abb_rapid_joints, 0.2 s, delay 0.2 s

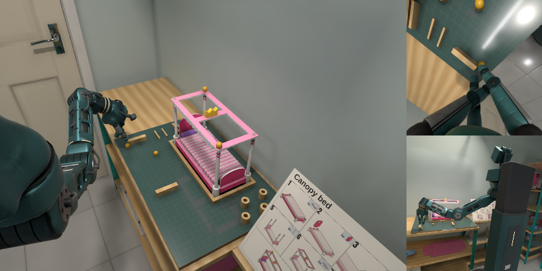R joints -73 50 63 -48 -84 -119, 368 541 89, 26 9 -96, -96 -7 -27, 26, tips 0 35 136, 16 9 162, -9 5 160. Torso joints 508. Base. Camera 170 -379 790, 41 67 -62, 86 -51 2
MoveAbsJ [-72.7,50.2,63.3,-48.5,-84.3,-118.6], vmax, fine, tool0;
g_MoveTo 25.8;
Set_thumb [0.0,34.7,135.5];
Set_index [15.6,9.0,162.1];
Set_middle [-9.5,5.5,160.4];
Set_torso [507.6];
Set_base [0.0,0.0,0.0];

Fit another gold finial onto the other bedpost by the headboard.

MoveAbsJ [-70.4,57.2,52.7,-44.1,-91.9,-108.4], vmax, fine, tool0;
g_MoveTo 26.4;
Set_thumb [0.0,35.0,135.8];
Set_index [15.8,8.5,162.0];
Set_middle [-15.2,8.9,161.7];
